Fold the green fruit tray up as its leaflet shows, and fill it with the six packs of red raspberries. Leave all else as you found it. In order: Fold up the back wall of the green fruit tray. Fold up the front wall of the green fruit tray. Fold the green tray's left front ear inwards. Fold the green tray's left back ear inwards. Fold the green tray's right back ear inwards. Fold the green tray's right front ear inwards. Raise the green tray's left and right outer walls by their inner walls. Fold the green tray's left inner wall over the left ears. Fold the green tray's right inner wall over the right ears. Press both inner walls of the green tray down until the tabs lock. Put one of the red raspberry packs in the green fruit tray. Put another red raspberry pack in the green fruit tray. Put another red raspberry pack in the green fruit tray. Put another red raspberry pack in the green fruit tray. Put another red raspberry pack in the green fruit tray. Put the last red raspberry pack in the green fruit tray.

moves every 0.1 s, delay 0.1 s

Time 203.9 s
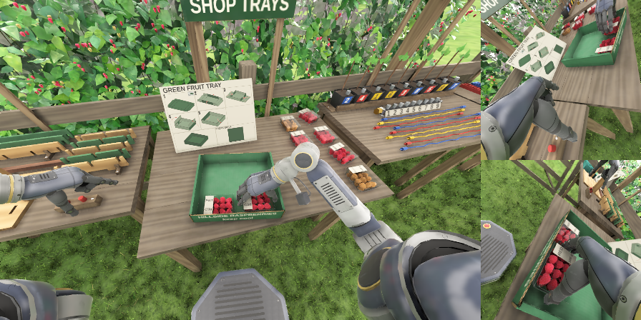C549 R514631317500600500400500493096t515484621i522609623m504607625r488607621l472601604e590617277 L394605307509599511437514423072t515512623i515395624m506456575r490460567l478461560e377568208 E494549

Rt500499500i500501500m500501500r500501500l500501500
Rt500498499i500502499m500502499r500502499l500502499
R500499499t500498498i500504497m500504497r500504498l500503498
Rt500496497i500507496m500505497r500505497l500504498
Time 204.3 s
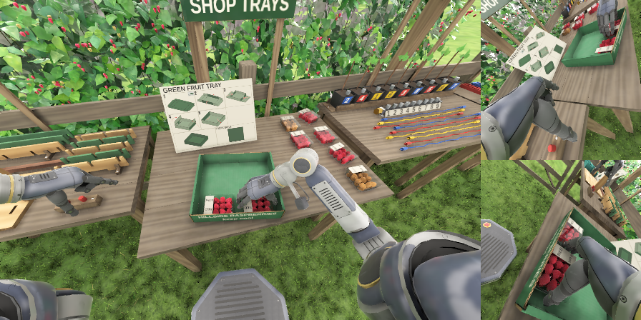C549 R514634316500600501400500493096t516482620i522610623m504609625r488609621l472601604e590618275 L394605307509599511437514423072t515512623i515395624m506456575r490460567l478461560e377568208 E494549

Rt500496497i500507495m500507496r500507496l500511492
Rt500499499m500505497r500505497
Rt501500500i500501498
Rl499504497
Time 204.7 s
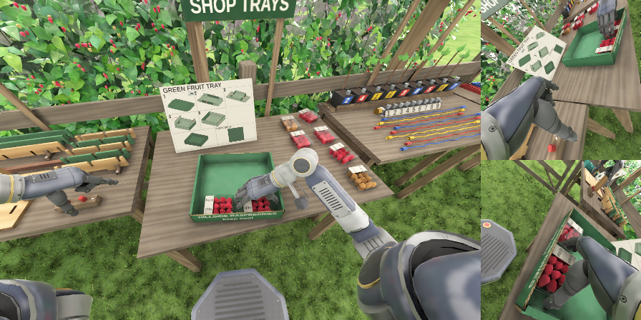C549 R513634316500600501400500493096t516478617i522615619m504615621r488615617l473608600e590618275 L394605307509599511437514423072t515512623i515395624m506456575r490460567l478461560e377568208 E494549

Rt501500500l499504497
Rt499500500i499500500
hold
Rl500501499
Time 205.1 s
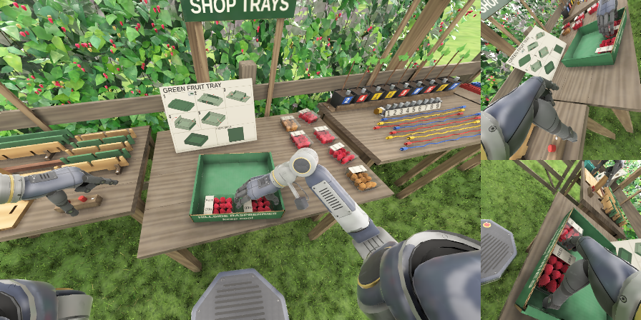C549 R513634316500600501400500493096t515479618i521615619m504616620r488616617l472612597e590618275 L394605307509599511437514423072t515512623i515395624m506456575r490460567l478461560e377568208 E494549

hold
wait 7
R501478499
R503457500
R513456506500504500500e512476524
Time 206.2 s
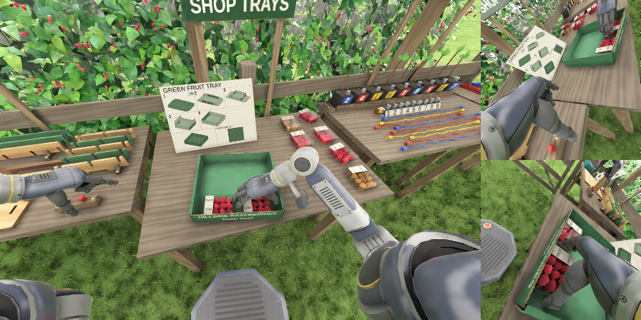C549 R514627316500600501400500493096t515479618i521615619m504616620r488616617l473610598e591614281 L394605307509599511437514423072t515512623i515395624m506456575r490460567l478461560e377568208 E494549

R525465514500508500500l499503498
R536480521500511500500
R542495524499513500500
R545501526500514500500
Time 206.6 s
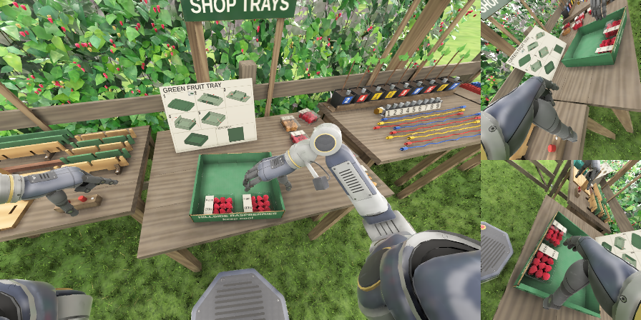C549 R526615323500600501400500506096t515479618i521615619m504616620r488616617l472613596e597609281 L394605307509599511437514423072t515512623i515395624m506456575r490460567l478461560e377568208 E494549

R545502527500514500500t500499499i500501499m500501499r500501499l500501499
R545502527500515500500e511495488
R545501527500515500500t500499500i500501500
R545501526500514499500
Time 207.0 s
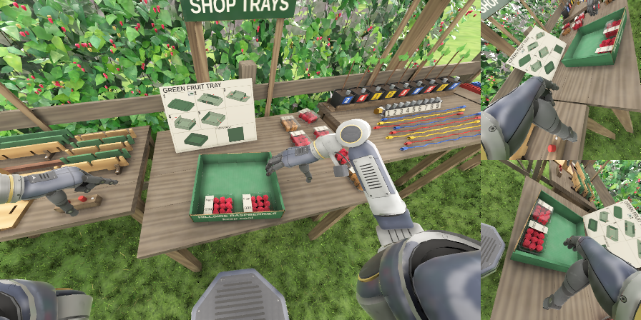C549 R545616336500600500404499529096t515478617i521616618m504617619r488617616l472612596e602608275 L394605307509599511437514423072t515512623i515395624m506456575r490460567l478461560e377568208 E494549

R545502526501514499500t500499500
R544502526501514500500
R544501527500514500500e508490500
R545501527500514500500e509488502
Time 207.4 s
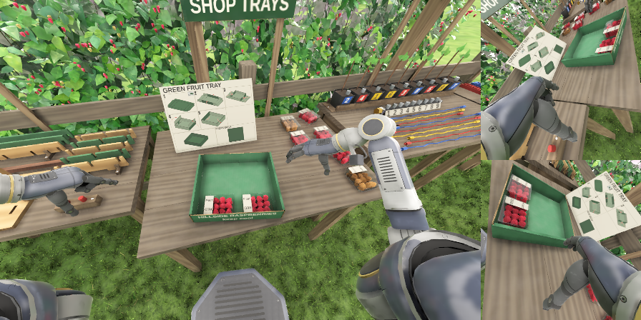C549 R563617346500600500411499546096t515477617i521616618m504617619r488617616l472612596e604606274 L394605307509599511437514423072t515512623i515395624m506456575r490460567l478461560e377568208 E494549

R545501526501514499500t499499499i500501499m500501499r500501499l500503498e507489503
R544501526501515499500e506489506
R544501526500515500500t500500499e505487508
R544501526500514500500e504486510
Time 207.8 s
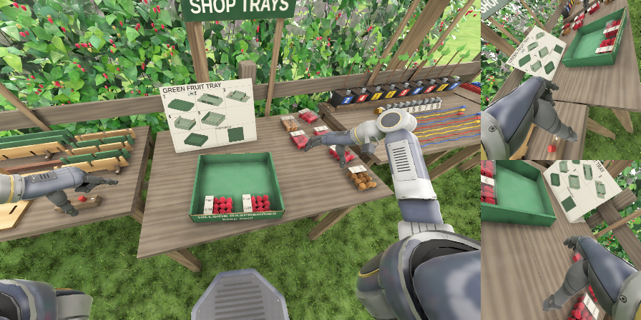C549 R585618360500600500426500567096t515476617i521617618m504618618r488618615l472615595e607599277 L394605307509599511437514423072t515512623i515395624m506456575r490460567l478461560e377568208 E494549

R544501527501514499500t500499500m500501500r500501500e503485512
R544501527501514499500e503483514
R544501526501514500500
R544501526501514500500
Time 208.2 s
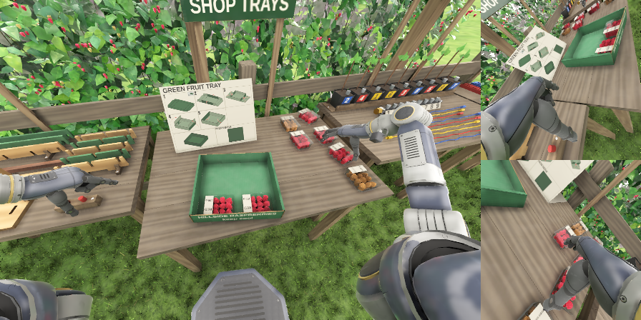C549 R605619372500600500442500581096t515476617i521617617m504619618r488619615l472615594e609592283 L394605307509599511437514423072t515512623i515395624m506456575r490460567l478461560e377568208 E494549

R540501525500514499500
R524500515500508499500
R507499504
hold
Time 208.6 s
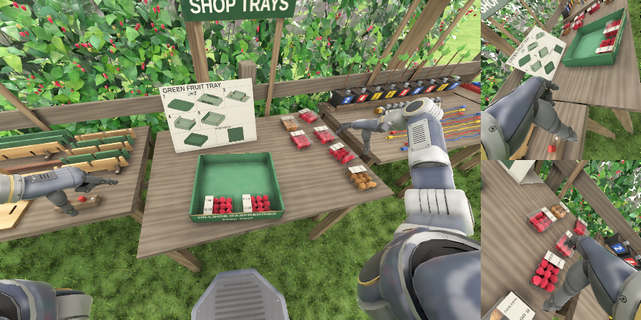C549 R619619380499600500455500589096t515476617i521617617m504619618r488619615l472615594e608585289 L394605307509599511437514423072t515512623i515395624m506456575r490460567l478461560e377568207 E494549

hold
hold
hold
hold
R499499500
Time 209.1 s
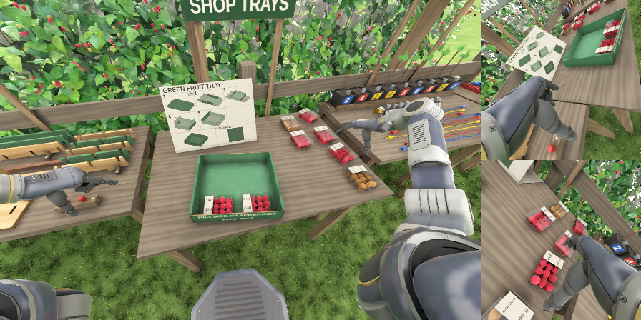C549 R618619380500600500455500589096t515476617i521617617m504619618r488619615l472615594e608586289 L394605307509599511437514423072t515512623i515395624m506456575r490460567l478461560e377568208 E494549

hold
hold
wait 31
R501516499
R501531499
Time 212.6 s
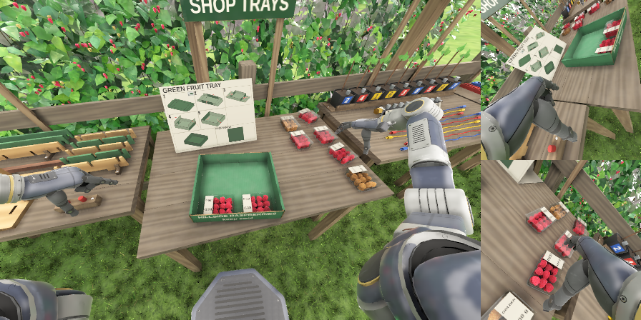C549 R618620381500600500455500589096t515476617i521617617m504619618r488619615l472615594e607587289 L394605307509599511437514423072t515512623i515395624m506456575r490460567l478461560e377568208 E494549

R500536498
R500531499
R500520499
R500508499
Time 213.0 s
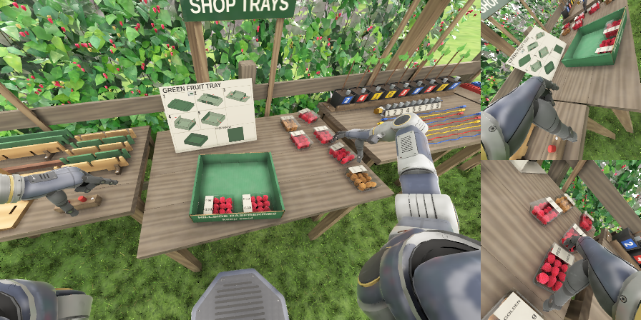C549 R618633381500600500455500589096t515476617i521617617m504619618r488619615l472615594e605592288 L394605307509599511437514423072t515512623i515395624m506456575r490460567l478461560e377568208 E494549

R500501499
hold
Rt500502501i500495503m500495503r500495503l500496503
Rt500506503i500494504m500494504r500494504l500495504
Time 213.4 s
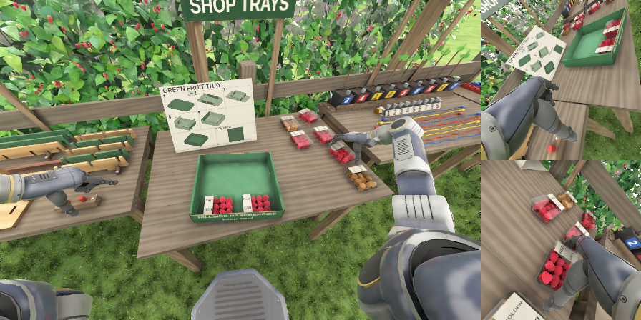C549 R618636381500600500455500589096t515476617i521617618m504618618r488619615l472615594e605592288 L394605307509599511437514423072t515512623i515395624m506456575r490460567l478461560e377568208 E494549

Ri500494504r500494504
Ri500500499m500494503r500494503l500495504
Ri500501499m500494503r500494503l500495504
Ri500502498m500495502r500494502
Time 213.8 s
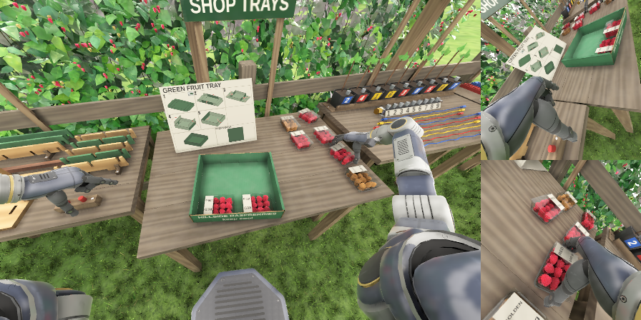C549 R619636381500600500455500589096t515482620i521613620m504610623r488610620l472608600e605592288 L394605307509599511437514423072t515512623i515395624m506456575r490460567l478461560e377568208 E494549

Rt501504503m500495502r500495502l500494504
Rm500495501r500495501
Rt500502501i500501500m500501500r500499501l500499501
Rt500506502i500499501m500500499
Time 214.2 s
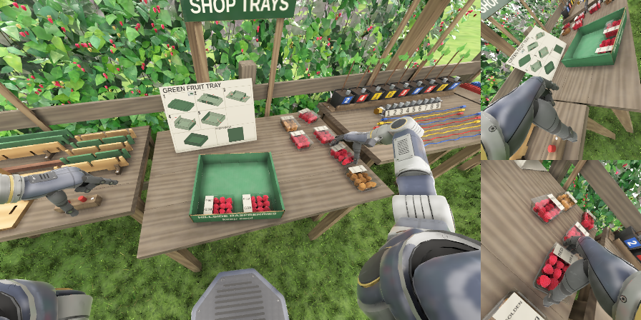C549 R619635381500600500455500589096t515481621i521614619m504607625r487606621l472602604e605592288 L394605307509599511437514423072t515512623i515395624m506456575r490460567l478461560e377568208 E494549

Rt499511502i500496501m500499500l500502499
Rt500513503i500495502m500496501r500498501
Ri500496501r500497501
Rt499508502i500497501m500492501r500494501
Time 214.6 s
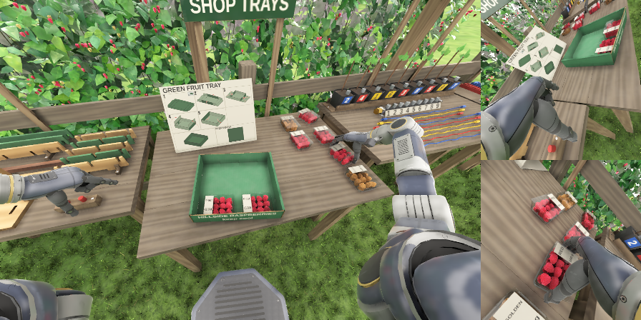C549 R619635381500600500455500589096t516487622i521611620m504609624r487609621l472604602e605592288 L394605307509599511437514423072t515512623i515395624m506456575r490460567l478461560e377568208 E494549

hold
Rt498508502
Rr501496501
hold
hold
Rt497508502m501493502
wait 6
R500478499t496508502e506490499
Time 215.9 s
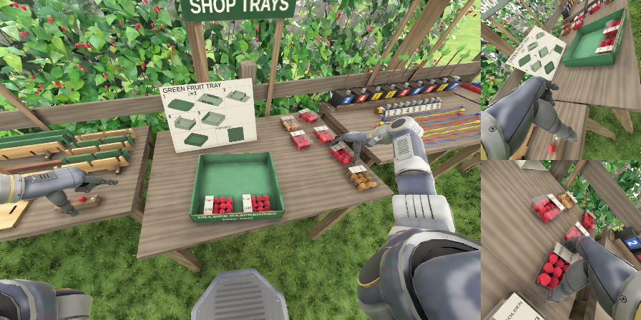C549 R619635381500600500455500589096t516486622i521610620m504609625r487608621l472604602e605592288 L394605307509599511437514423072t515512623i515395624m506456575r490460567l478461560e377568208 E494549

R499456498501499500500e510483499
R490449496501497500500e508485498
R477458492500495500500e506491498
R464474488500492500500t500509502i500500501
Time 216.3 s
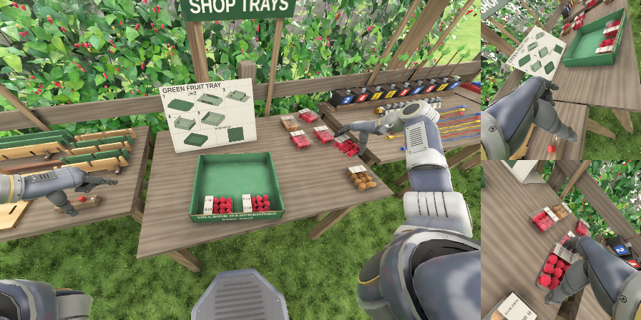C549 R615619380500600501452500588096t514485621i521609621m504608625r487608621l472604602e608587287 L394605307509599511437514423072t515512623i515395624m506456575r490460567l478461560e377568208 E494549

R454491485500489500500
R450499484500488500500
R450499483500488501500
R450499483500488501500e495512497
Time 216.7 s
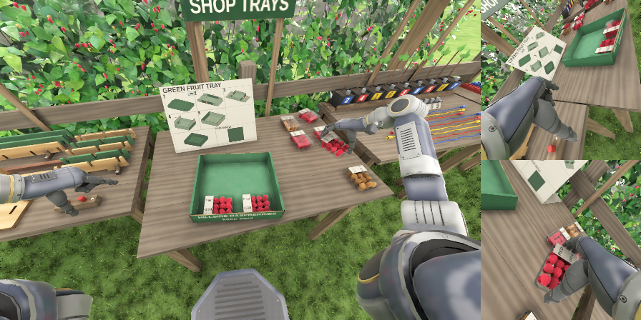C549 R595615373501600501439500579096t515486622i521611621m504609625r487609621l472604602e607592284 L394605307509599511437514423072t515512623i515395624m506456575r490460567l478461560e377568208 E494549

R449499484500487500500t498507501i500498500r501494502e495509499
R449500484499487500500e493509502
R450500483499488501500e492509504
R450499484500488501500e491508505
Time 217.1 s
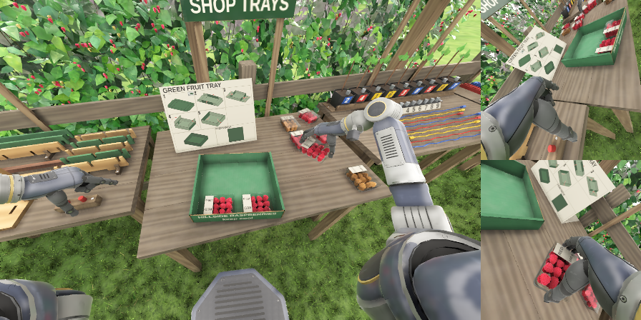C549 R570615365500600500423500564096t516487622i521611621m504609625r488609621l472604602e604598284 L394605307509599511437514423072t515512623i515395624m506456575r490460567l478461560e377568208 E494549

R450499484500488500500e491506507
R450499483500488500500e490505509
R450499483500488501500t496506501r501493502e489504510
R450499484500488501500
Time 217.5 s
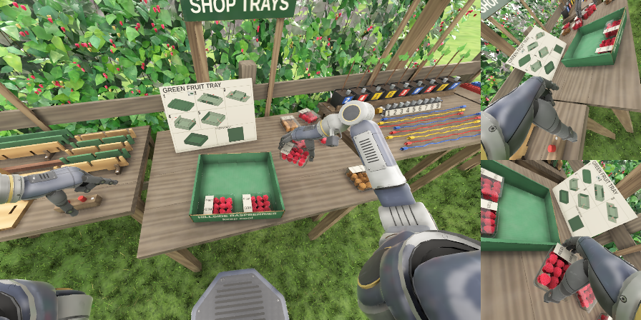C549 R550614359501600501414500551096t516487622i521611621m504609625r488609621l472604602e601600286 L394605307509599511437514423072t515512623i515395624m506456575r490460567l478461560e377568208 E494549

R450500484500488500500
R450500484500488500500
R451499484500488500500e485498517
R451499483500488501500e484496518
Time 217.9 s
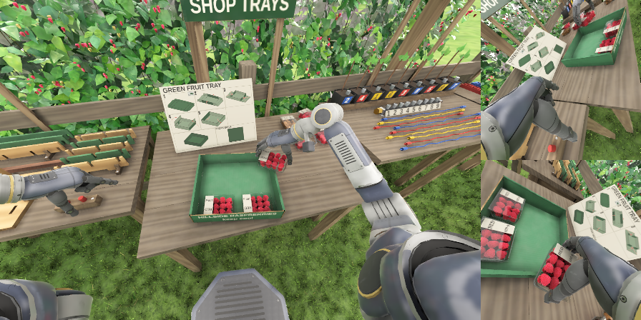C549 R525615352501600501405500531096t515486622i521610621m504609625r488608621l472604602e593601294 L394605307509599511437514423072t515512623i515395624m506456575r490460567l478461560e377568208 E494549

R451499483500488501500
R450499483500488500500
R450499484500488500500
R451499484500488501500
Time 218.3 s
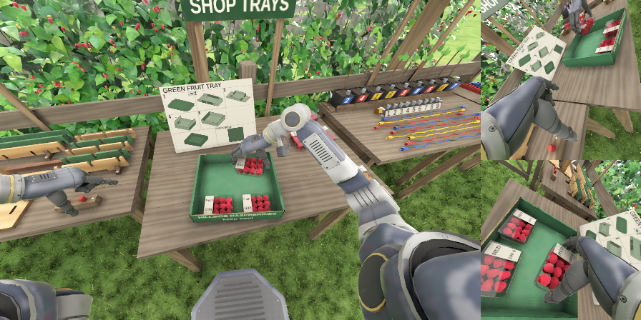C549 R505615345501600500401501515096t515486622i521610621m504609625r488608621l472604602e586600301 L394605307509599511437514423072t515512623i515395624m506456575r490460567l478461560e377568208 E494549

R451499484500488501500e472492520
R451499484500488500500e470490520
R455499484500489500500e469491517
R473499490501493501500
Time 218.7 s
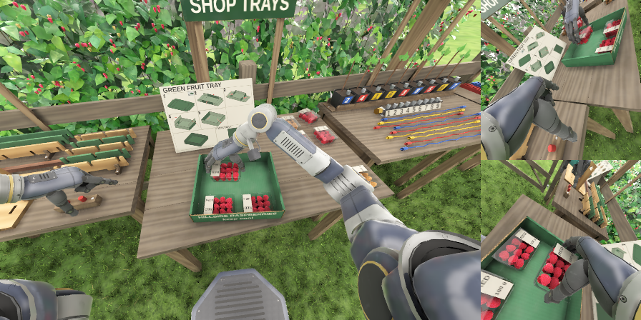C549 R483615338501600500400501497096t515486622i521610621m504609625r488608621l472604602e573596310 L394605307509599511437514423072t515512623i515395624m506456575r490460567l478461560e377568208 E494549

R492499496
hold
hold
hold
